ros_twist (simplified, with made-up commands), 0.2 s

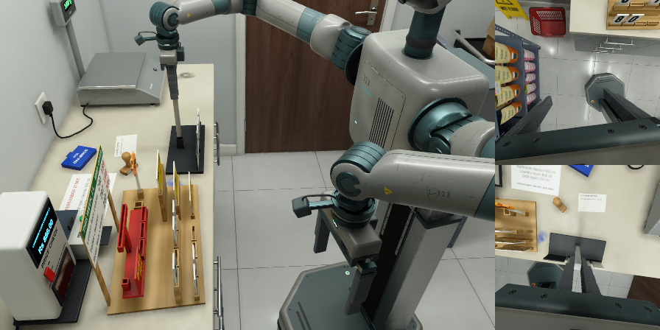R 573 -473 235, 0 0 -100, -21 -98 0, 15. L 385 352 285, 0 0 -100, 0 -100 0, 128. Base. Camera 674 746 937, -22 -73 -64, -96 27 1

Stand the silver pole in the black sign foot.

right_twist: {linear: {x: 0.000, y: 0.000, z: -0.020}, angular: {x: 0.03, y: -0.01, z: 0.00}}
right_gripper: {position: 0.000}
left_twist: {linear: {x: 0.000, y: 0.000, z: 0.000}, angular: {x: 0.00, y: 0.00, z: 0.00}}
left_gripper: {position: 0.128}
cmd_vel: {linear: {x: 0.000, y: 0.000}, angular: {z: 0.00}}
